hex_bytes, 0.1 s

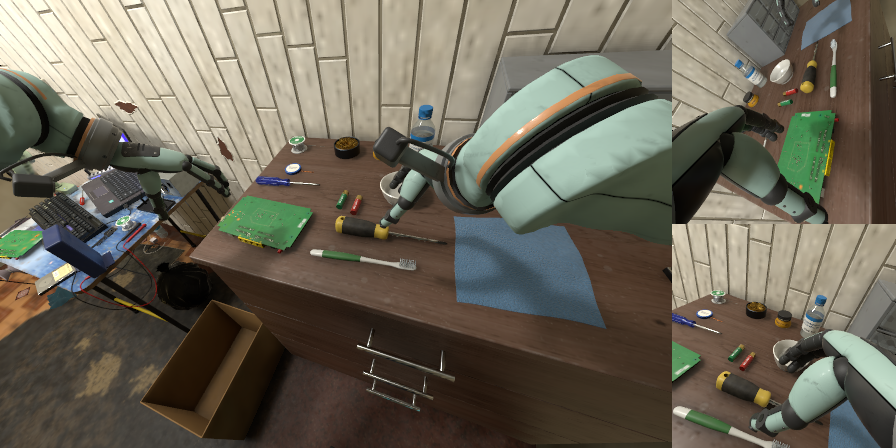R 48 231 245, -50 85 19, 36 0 93, 59, tips 13 3 105, 18 76 106, 3 75 105. L -262 238 293, 1 100 1, -90 1 -44, 81, tips 13 11 103, 18 -89 104, 3 -89 105. Camera 369, -10 73 67, 99 13 0

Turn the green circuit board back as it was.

done
